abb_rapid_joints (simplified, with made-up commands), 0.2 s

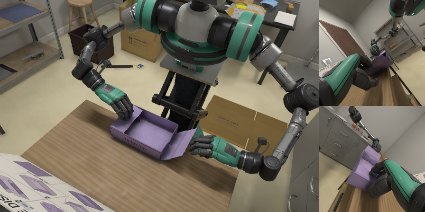R joints 40 52 -35 108 108 -64 -57, 447 -93 55, 3 40 -92, 5 91 40, 32, tips 15 23 124, 21 71 125, 5 70 125, -12 71 122, -28 73 109. L joints 35 65 -36 89 149 -73 -94, 452 216 53, 3 -69 -73, -2 73 -69, 32, tips 15 -23 124, 21 -70 126, 4 -71 126, -13 -71 122, -28 -73 110. Torso joints 228. Base. Camera 922 257 688, -65 -28 -71, -47 88 8
T_ROB_R: MoveAbsJ [40.3,51.5,-34.6,108.1,108.3,-63.8,-56.6], v10, fine, tool0;
T_ROB_R: g_MoveTo 32.3;
T_ROB_R: Set_thumb [14.9,23.3,124.4];
T_ROB_R: Set_index [21.1,70.8,125.4];
T_ROB_R: Set_middle [4.6,70.3,125.2];
T_ROB_R: Set_ring [-12.4,71.0,121.8];
T_ROB_R: Set_little [-27.6,73.1,109.3];
T_ROB_L: MoveAbsJ [35.4,64.5,-36.1,89.0,149.3,-73.0,-94.3], v10, fine, tool0;
T_ROB_L: g_MoveTo 32.3;
T_ROB_L: Set_thumb [15.3,-23.1,124.4];
T_ROB_L: Set_index [20.7,-70.0,125.6];
T_ROB_L: Set_middle [3.6,-70.7,125.6];
T_ROB_L: Set_ring [-12.7,-71.1,121.7];
T_ROB_L: Set_little [-27.9,-72.8,109.6];
Set_torso [228.5];
Set_base [0.0,0.0,0.0];

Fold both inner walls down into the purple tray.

T_ROB_R: MoveAbsJ [40.4,51.0,-35.3,107.5,107.7,-64.2,-56.6], v30, fine, tool0;
T_ROB_R: g_MoveTo 33.0;
T_ROB_R: Set_thumb [15.1,23.7,124.4];
T_ROB_R: Set_index [21.4,71.2,125.6];
T_ROB_R: Set_middle [3.6,71.3,127.2];
T_ROB_R: Set_ring [-12.4,70.8,121.7];
T_ROB_R: Set_little [-27.7,73.2,109.3];
T_ROB_L: MoveAbsJ [32.8,60.8,-31.5,92.8,146.8,-70.3,-90.2], v200, fine, tool0;
T_ROB_L: g_MoveTo 32.5;
T_ROB_L: Set_thumb [15.3,-22.7,124.7];
T_ROB_L: Set_index [20.7,-70.1,125.6];
T_ROB_L: Set_little [-28.0,-72.9,109.6];
Set_base [-0.1,0.0,0.0];
